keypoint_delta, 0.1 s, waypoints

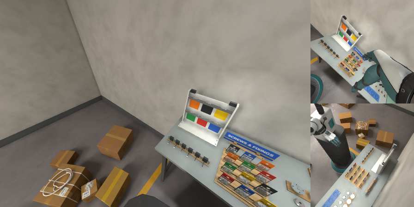R 346 196 64, 0 100 0, 43 0 90, 96, tips 15 -12 123, 21 106 124, 4 106 125, -13 107 122, -28 104 102. Base. Camera 751, 0 60 80, 100 0 0

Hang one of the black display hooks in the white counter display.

R500499501500501499500501499 B520556525
